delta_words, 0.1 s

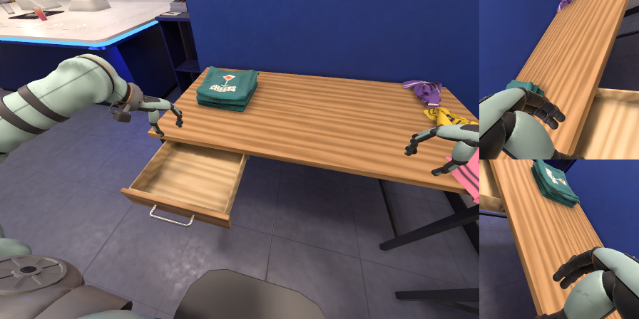R 394 296 232, 1 100 0, -27 0 96, 46, tips 12 10 105, 18 68 105, 3 69 105. L -216 319 391, 0 100 0, -70 0 -71, 46, tips 13 -10 104, 18 -68 105, 4 -69 105. Base. Head 15 42. Camera 1343, -2 77 64, 100 3 0

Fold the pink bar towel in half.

R right 6 down 2 tipaway 0 open 1t500500500i500500500m500500500 L right 6 up 1 tipaway 0 open 1t500500500i500501500 B504461500 E499500
